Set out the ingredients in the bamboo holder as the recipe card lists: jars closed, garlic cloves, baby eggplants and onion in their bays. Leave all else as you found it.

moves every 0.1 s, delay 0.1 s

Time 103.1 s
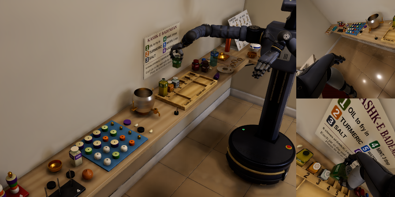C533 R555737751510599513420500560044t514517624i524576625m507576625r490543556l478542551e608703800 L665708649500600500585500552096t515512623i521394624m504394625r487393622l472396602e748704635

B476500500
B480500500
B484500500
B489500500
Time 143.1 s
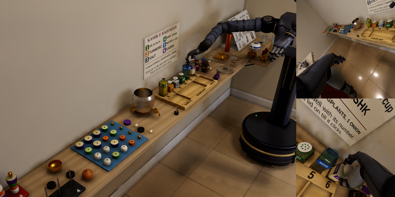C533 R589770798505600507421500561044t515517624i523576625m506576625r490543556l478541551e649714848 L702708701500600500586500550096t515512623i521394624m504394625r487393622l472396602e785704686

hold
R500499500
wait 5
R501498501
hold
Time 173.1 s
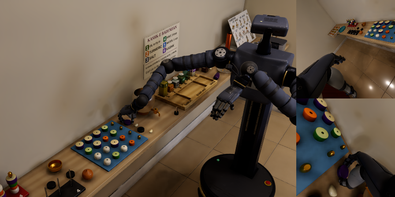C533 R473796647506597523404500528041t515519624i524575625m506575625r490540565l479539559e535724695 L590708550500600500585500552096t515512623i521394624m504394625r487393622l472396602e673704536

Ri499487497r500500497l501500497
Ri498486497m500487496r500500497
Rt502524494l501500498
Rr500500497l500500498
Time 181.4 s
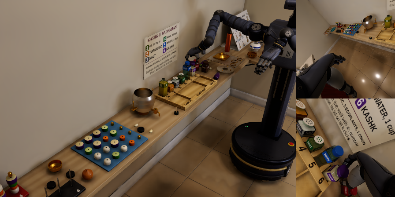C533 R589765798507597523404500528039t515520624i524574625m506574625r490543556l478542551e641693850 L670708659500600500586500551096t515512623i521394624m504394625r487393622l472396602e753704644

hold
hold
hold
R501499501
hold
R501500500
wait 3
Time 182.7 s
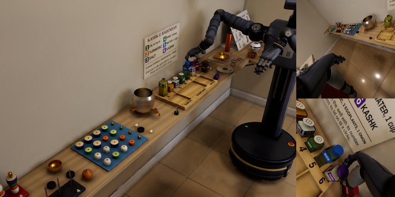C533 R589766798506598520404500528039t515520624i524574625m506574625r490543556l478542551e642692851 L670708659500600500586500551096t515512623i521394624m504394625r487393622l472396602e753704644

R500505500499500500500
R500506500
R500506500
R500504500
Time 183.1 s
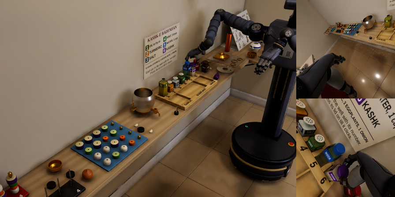C533 R589769798506598518404501528039t515520624i524574625m505574625r490543556l478542551e642691851 L670708659500600500586500551096t515512623i521394624m504394625r487393622l472396602e753704644

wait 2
Rt502520496i499489498m500491498
Rt501508499i500496499m500496499
Rt500499500i500501500m500501500
Rt500498500i500502500m500502500
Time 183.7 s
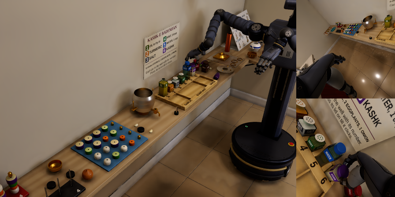C533 R589770798506598518404500528040t515520624i524575625m505574625r490543556l478542551e642692851 L670708659500600500586500551096t515512623i521394624m504394625r487393622l472396602e753704644

Rt500497500i500503500m500503500
Rt500497500i500504500m500504500
Rt500494500i500505500m500505500r500500503l500500502
Rt500496500i500503500m501503500r500498506l501498505
Rr500499504l501497504
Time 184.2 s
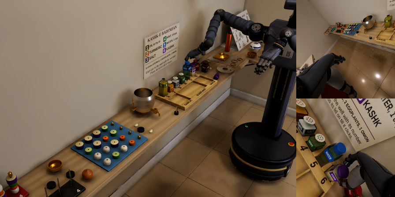C533 R589770798506598518404500528049t515515624i524580625m505579625r490543556l478542552e642692851 L670708659500600500586500551096t515512623i521394624m504394625r487393622l472396602e753704644

Rr500498505l501498505
R500499500r500499504l500500503
R501493500r500498503l500500503
R501486499r500500502
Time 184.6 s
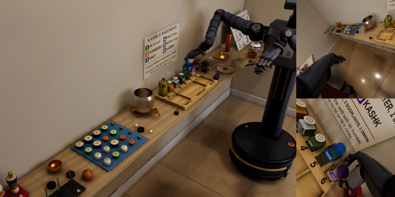C533 R589770798506598518404500528053t515513624i524581625m506581625r490541563l479539558e642692851 L670708659500600500586500551096t515512623i521394624m504394625r487393622l472396602e753704644

R501488499r500500502
hold
hold
hold
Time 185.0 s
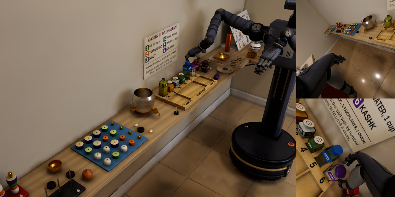C533 R589766798506598518404500528053t515513624i524581625m506581625r490540566l478539559e643691852 L670708659500600500586500551096t515512623i521394624m504394625r487393622l472396602e753704644

hold
Rt500503500i500496500m500496500
Rt500512500i500488500m500488500
Rt500512500i500488500m500488500
Rt500511500i499487500m500487500
Rt500511500i499489500
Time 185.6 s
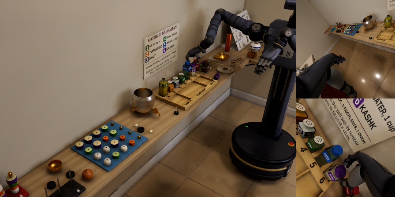C533 R589766798506598518404500528035t515521625i524571626m506571626r490540566l478539559e643691852 L670708659500600500586500551096t515512623i521394624m504394625r487393622l472396602e753704644

Rt500509500i500494500m500494500
Rt500504500i500496500m500496500
Rt500502499i500497499m500498499
Rt501511496i499493498m500493497r500500498l501500499
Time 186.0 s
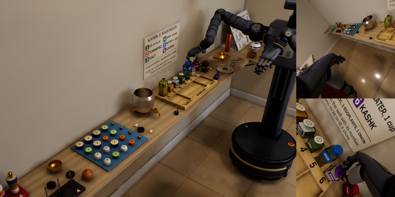C533 R589766798506598518404500528015t515532625i524562626m506562626r490540566l478539559e643691852 L670708659500600500586500551096t515512623i521394624m504394625r487393622l472396602e753704644

R500502500t500504499i500498499m500498499r500499500l501500500
R500504500t501510498i499496499m500495499r500500498l500500499e500504501
R500505500t501514495i499494498m500494498r500500497l500500497
R500505500t499495501i501503501m500503501r500500501l500500501
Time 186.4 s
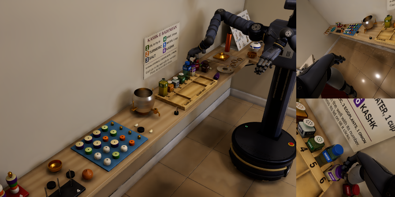C533 R589767798506598518404500528004t516538623i523557624m506558624r490540565l479539559e643692852 L670708659500600500586500551096t515512623i521394624m504394625r487393622l472396602e753704644

R500507501t499490503i501506502
R501509501i501508502r500500502l500500502
R501511501i502509503r500500501l500500501
R501513501t500493502i502510503
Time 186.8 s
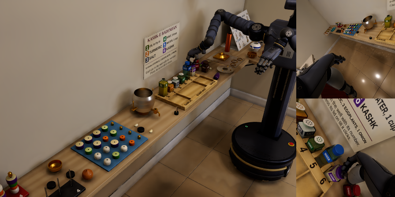C533 R589767798505598518404499528003t515539623i523555623m506560625r490540566l479539559e642692852 L671708659500600500586500551096t515512623i521394624m504394625r487393622l472396602e753704644

R500515501t500492502i502511504
R500517501t500491502i502512504
R498502500500500499500t500490503i503514504
Rt501489503i503515505
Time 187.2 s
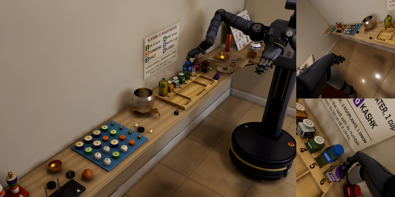C533 R589767798504598517404498529004t515538623i522554623m506560625r490540566l479539560e642692852 L671708659500600500586500551096t515512623i521394624m504394625r487393622l472396602e753705644

Ri503513504
Rt501498501i502511503
R500505501t501499500
Rt500503499
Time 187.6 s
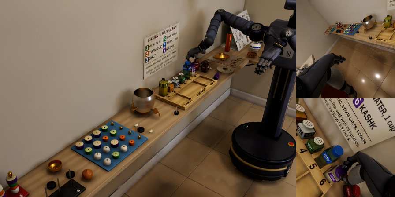C533 R589766798504598517404499528018t515528625i524562626m506561625r490540566l479539560e643692852 L671708659500600500586500551096t515512623i521394624m504394625r487393622l472396602e753705644

Rt500505499i501507501
Ri501506500
Ri500505501
Ri500504501
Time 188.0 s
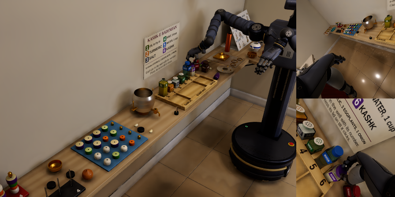C533 R588766798503598517404498528015t515532625i525564626m506560625r490540566l479539560e643692852 L671708659500600500586500551096t515512623i521394624m504394625r487393622l472396602e753704644

Ri500503501
Ri501502500
R500503500t500502499i501501500
R498494497500499499500
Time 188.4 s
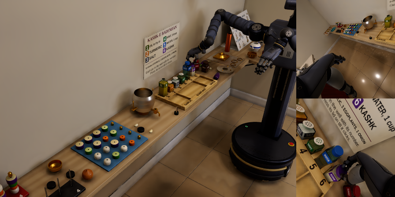C533 R588767798503598517404498528015t515532625i524564626m506560625r490540566l479539560e643692852 L671708659500600500586500551096t515512623i521394624m504394625r487393622l472396602e753704644

R495483492500498499500t500495499i500508500m500507500
R493471486500497499500t500485500i499513499m500515500
R491466478500495500500t500480500i499515499m500519500
R488469470499493500500
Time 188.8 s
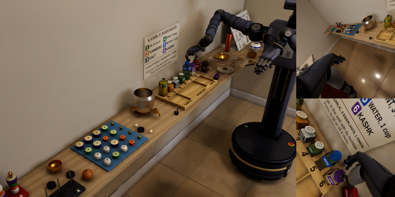C533 R586760794504598517403500526026t515528624i524571626m506567625r490540566l479539560e642692851 L670708659500600500586500551096t515512623i521394624m504394625r487393622l472396602e753704644

R483477464499492500500t500492500
R480487460499490500500i500501500
R480495457499490500500
R480500456499490500500
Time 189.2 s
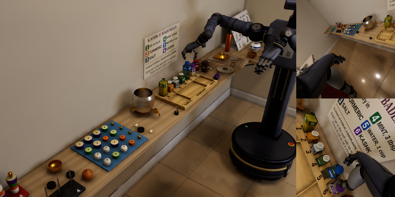C533 R580749779502599516401500513053t515513624i524581625m506581625r490540566l479539560e633698843 L670708659500600500586500551096t515512623i521394624m504394625r487393622l472396602e753704644

R480503456499490500500
R480504457499490500500
R480504457498490500500e483512469
R480505457498490501500e485509468
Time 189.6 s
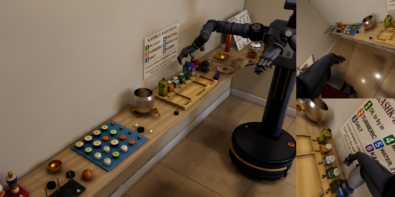C533 R571750759501599516400501498053t515513624i524581625m506581625r490540566l479539560e623706829 L670708659500600500586500551096t515512623i521394624m504394625r487393622l472396602e753704644

R481504457499490501500
R482504461499491500500
R484503467499492500500
R488503475499494501500
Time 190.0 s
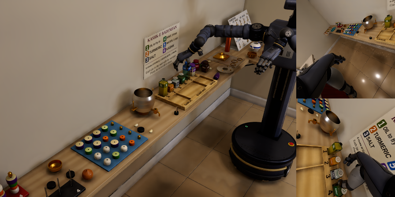C533 R562752740499599514401501483053t515513624i524581625m506581625r490540566l479539560e617710813 L670708659500600500586500551096t515512623i521394624m504394625r487393622l472396602e753704644

R493501484499496501500
R497500493
hold
hold
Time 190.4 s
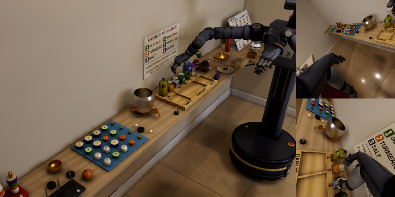C533 R558752733498599513403501477053t515513624i524581625m506581625r490540566l479539560e616712806 L670708659500600500586500551096t515512623i521394624m504394625r487393622l472396602e753704644

hold
B502500500
B506500500
B511500500
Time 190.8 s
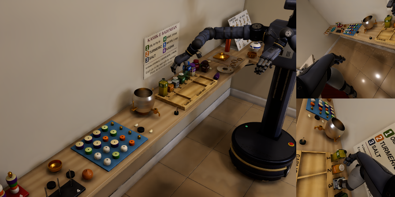C533 R558752732497599513403500477053t515513624i524581625m506581625r490540566l479539560e615712806 L670708659500600500586500551096t515512623i521394624m504394625r487393622l472396602e753704644

B516500500
B521500501
B525500501
B530500501
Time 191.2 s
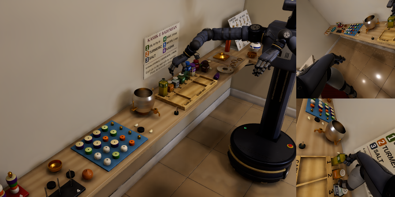C533 R553752726497599513403500477053t515513624i524581625m506581625r490540566l479539560e611712801 L665708652500600500586500551096t515512623i521394624m504394625r487393622l472396602e749704639

B534500501
B538500501
B543500501
B547500501
